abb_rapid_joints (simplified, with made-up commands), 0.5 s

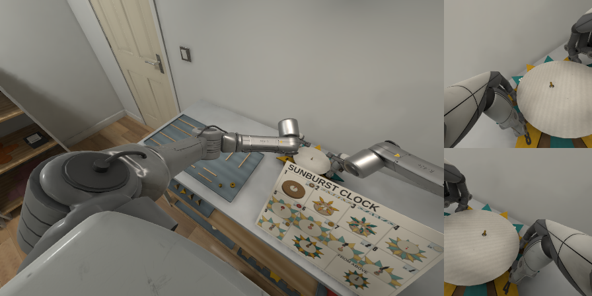R joints 70 37 -85 64 -127 42 -109, 763 -119 905, 1 14 -99, 99 -11 0, 16, tips 16 28 122, 17 74 123, 7 47 80, -11 44 72. L joints 53 23 -60 69 32 -53 58, 782 54 904, -2 -14 -99, -99 11 1, 16, tips 16 -28 122, 17 -74 124, 7 -47 80, -11 -43 72. Torso joints 852. Base. Head 35 48. Camera 123 45 1548, 54 38 -75, 57 -82 0
T_ROB_R: MoveAbsJ [70.4,36.6,-85.3,64.1,-127.0,42.0,-108.8], v10, fine, tool0;
T_ROB_R: g_MoveTo 16.4;
T_ROB_R: Set_thumb [15.9,27.7,122.3];
T_ROB_R: Set_index [17.4,73.8,123.5];
T_ROB_R: Set_middle [6.5,46.8,80.1];
T_ROB_R: Set_ring [-10.8,43.6,71.6];
T_ROB_L: MoveAbsJ [52.6,22.9,-60.5,69.2,31.6,-52.9,57.6], v10, fine, tool0;
T_ROB_L: g_MoveTo 16.3;
T_ROB_L: Set_thumb [15.9,-27.8,122.4];
T_ROB_L: Set_index [17.4,-73.6,123.5];
T_ROB_L: Set_middle [6.9,-47.1,80.3];
T_ROB_L: Set_ring [-10.7,-43.4,71.8];
Set_torso [851.5];
Set_base [0.0,0.0,0.0];
Set_head [35.0,48.2];

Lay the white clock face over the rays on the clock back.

T_ROB_R: MoveAbsJ [70.1,35.8,-85.4,63.3,-127.3,41.4,-108.9], v20, fine, tool0;
T_ROB_R: g_MoveTo 13.9;
T_ROB_R: Set_thumb [15.9,28.9,121.3];
T_ROB_R: Set_index [17.2,71.6,122.9];
T_ROB_R: Set_middle [6.4,47.4,80.0];
T_ROB_R: Set_ring [-10.8,43.5,71.9];
T_ROB_L: MoveAbsJ [52.4,22.3,-60.6,68.5,31.3,-52.2,57.6], v10, fine, tool0;
T_ROB_L: g_MoveTo 14.4;
T_ROB_L: Set_thumb [15.9,-29.0,122.1];
T_ROB_L: Set_index [17.4,-73.1,124.0];
T_ROB_L: Set_middle [6.7,-47.1,80.6];
T_ROB_L: Set_ring [-10.8,-43.6,71.0];
Set_base [0.0,-0.2,0.0];
Set_head [35.1,48.2];
